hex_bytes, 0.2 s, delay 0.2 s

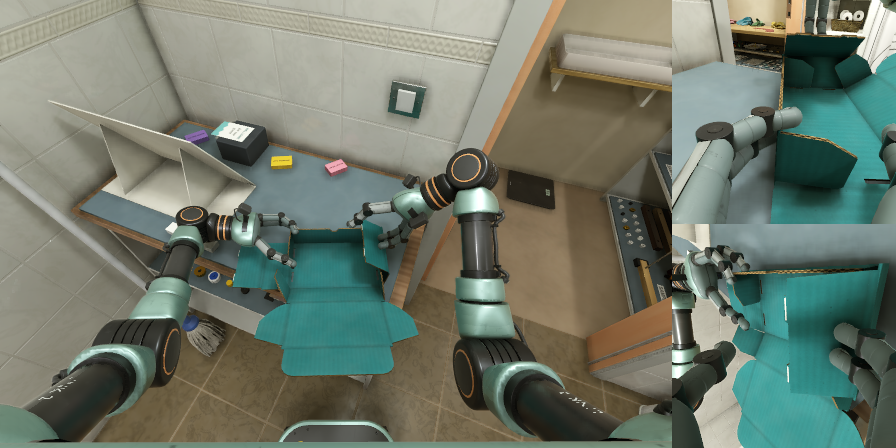R 73 520 385, -69 72 -1, 72 69 2, 80, tips 0 -49 146, 12 48 147, -12 46 147. L -98 589 435, 99 16 3, 3 1 -100, 74, tips 0 88 138, 12 5 137, -12 -11 148. Base. Head 0 52. Camera 657, 0 79 62, 100 0 0

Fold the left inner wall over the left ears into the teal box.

7EF9FB7CF6C98127E84518008008008007C38078007CE802800800800800800800719800800800800800800800800800800800800800800
